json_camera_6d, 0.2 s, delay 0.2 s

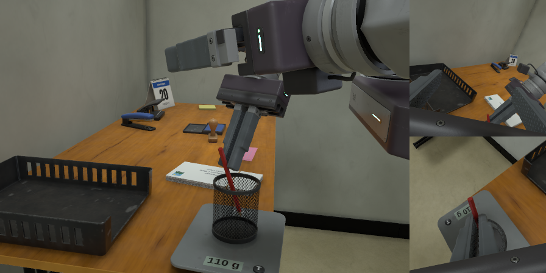R 42 41 614, -34 93 -17, -80 -19 57, 6. L 24 -90 398, -49 -8 87, 86 -21 46, 110. Camera 372, 2 -96 -28
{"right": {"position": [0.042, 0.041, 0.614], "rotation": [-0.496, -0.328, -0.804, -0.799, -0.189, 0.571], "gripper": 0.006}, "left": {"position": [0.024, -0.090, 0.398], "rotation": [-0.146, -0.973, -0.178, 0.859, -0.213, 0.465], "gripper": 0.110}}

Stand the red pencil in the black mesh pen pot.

{"right": {"position": [0.042, 0.050, 0.618], "rotation": [-0.495, -0.329, -0.804, -0.800, -0.189, 0.570], "gripper": 0.000}, "left": {"position": [0.024, -0.090, 0.398], "rotation": [-0.145, -0.973, -0.177, 0.859, -0.213, 0.465], "gripper": 0.110}}
